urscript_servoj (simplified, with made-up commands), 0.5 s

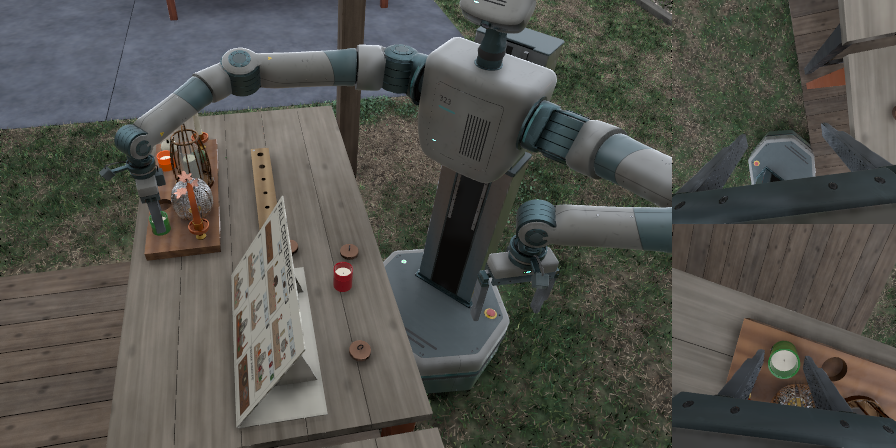R joints 94 48 -110 50 -76 78 -151, 735 -545 66, -1 0 -100, -49 -87 0, 67. L joints 124 61 -123 133 -83 80 -66, 464 349 146, 0 2 -100, 74 -67 -2, 128. Torso joints 684. Base. Camera 1237 485 1065, -56 -45 -70, -63 77 2
right: servoj([1.6378, 0.8438, -1.9127, 0.8721, -1.3205, 1.3605, -2.6354])
right: rq_move(121)
left: servoj([2.1565, 1.0728, -2.1446, 2.3201, -1.4449, 1.3892, -1.1442])
left: rq_move(1)
set_torso([0.684])
set_base([0.000, 0.000, 0.0000])

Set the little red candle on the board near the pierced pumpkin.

right: servoj([1.8365, 0.8800, -1.8975, 1.0083, -1.3425, 1.5376, -2.5317])
left: servoj([2.1571, 1.0736, -2.1451, 2.3212, -1.4432, 1.3911, -1.1452])
set_base([0.000, 0.000, -0.0002])
